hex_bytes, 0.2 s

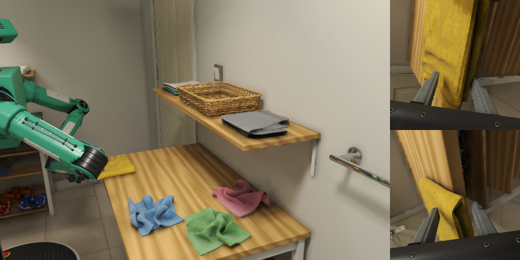R -466 669 1449, 75 50 44, -46 87 -19, 52. L -514 667 1575, 85 50 18, -47 86 -19, 52. Base. Camera 679, -1 30 95, 100 2 0

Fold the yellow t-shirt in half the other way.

8008008007F9804801860800800800800800800860800800800
